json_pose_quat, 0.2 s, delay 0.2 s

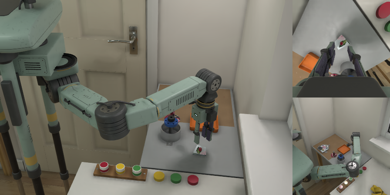R 758 -74 74, 0 0 -100, -80 -61 0, 38. Base. Camera 600 -1069 883, -5 84 -54, 100 5 0
{"arm": {"position": [0.758, -0.074, 0.074], "rotation": [0.002, -0.896, 0.444, 0.000], "gripper": 0.038}, "base": [0.000, 0.000, 0.000]}

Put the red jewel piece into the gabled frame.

{"arm": {"position": [0.757, -0.074, 0.066], "rotation": [0.002, -0.898, 0.440, 0.000], "gripper": 0.021}}
